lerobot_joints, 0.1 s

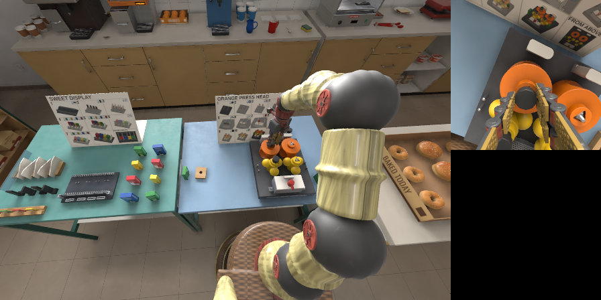R joints 2 14 32 90 -1 44 143, 590 -26 171, -1 -1 -100, 57 -82 0, 34. Torso joints 249. Base. Camera 46 195 926, 53 3 -84, 6 -100 0
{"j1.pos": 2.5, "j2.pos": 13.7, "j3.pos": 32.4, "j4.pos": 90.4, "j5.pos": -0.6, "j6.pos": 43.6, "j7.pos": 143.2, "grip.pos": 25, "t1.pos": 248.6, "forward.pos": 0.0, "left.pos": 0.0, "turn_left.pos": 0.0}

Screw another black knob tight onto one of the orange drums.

{"j1.pos": 2.5, "j2.pos": 13.6, "j3.pos": 32.7, "j4.pos": 90.6, "j5.pos": -0.5, "j6.pos": 42.9, "j7.pos": 165.0, "grip.pos": 37, "t1.pos": 248.5, "forward.pos": 0.1, "left.pos": 0.1, "turn_left.pos": 0.0}
